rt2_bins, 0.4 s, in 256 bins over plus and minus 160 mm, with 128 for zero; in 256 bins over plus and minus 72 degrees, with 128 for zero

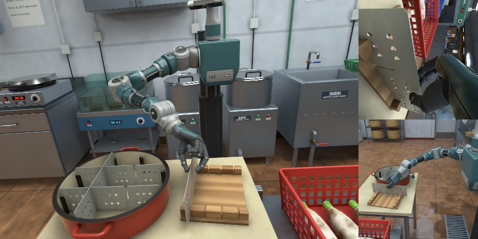R 633 -178 93, 73 -10 -68, 14 99 0, 18, tips 15 30 124, 24 64 125, 7 63 125, -10 40 66, -22 39 60. Camera 1218 -209 495, -93 0 -37, 4 100 -8

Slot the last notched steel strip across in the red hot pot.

0 128 128 128 128 128 128 208 128 128 128 128 127 128 128 127 128 128 128 128 128 128 128
